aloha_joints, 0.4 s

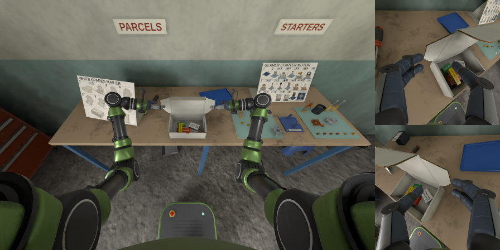R joints 16 26 97 80 -107 66, 664 -180 1052, 59 56 -59, 53 -81 -25, 56, tips 0 -37 146, 12 36 147, -12 36 146. L joints 16 27 96 80 -107 66, 667 177 1052, 58 -57 -59, -54 -81 24, 56, tips 0 37 146, 12 -35 147, -12 -36 146. Torso joints 592. Base. Head 0 53. Camera 110 0 1589, 60 0 -80, 0 -100 0
[0.276, 0.471, 1.667, 1.403, -1.876, 1.147, 0.44, 0.000, 0.037, 0.146, 0.012, -0.035, 0.147, -0.012, -0.036, 0.146, 0.282, 0.456, 1.691, 1.401, -1.867, 1.158, 0.44, 0.000, -0.037, 0.146, 0.012, 0.036, 0.147, -0.012, 0.036, 0.146, 0.592, 0.000, 0.000, 0.000, 0.000, 0.919]

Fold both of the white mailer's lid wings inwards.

[0.262, 0.490, 1.628, 1.359, -1.884, 1.090, 0.44, 0.000, 0.038, 0.146, 0.012, -0.036, 0.147, -0.012, -0.036, 0.147, 0.269, 0.479, 1.643, 1.365, -1.878, 1.104, 0.45, 0.000, -0.037, 0.146, 0.012, 0.036, 0.146, -0.012, 0.036, 0.146, 0.592, 0.000, 0.000, 0.000, 0.000, 0.919]
